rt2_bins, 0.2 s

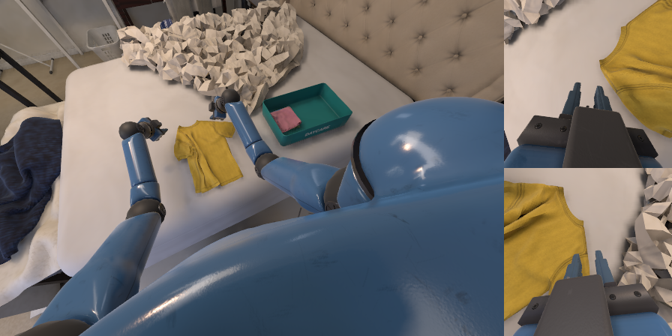R 762 -147 105, 59 27 -76, 79 -40 47, 28. L 794 111 101, 65 -30 -70, -76 -36 -55, 28. Base. Camera 88 -29 735, 42 -22 -88, -45 -89 0

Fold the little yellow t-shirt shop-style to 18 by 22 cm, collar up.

0 114 132 132 132 132 122 170 119 137 131 120 138 148 170 128 128 128
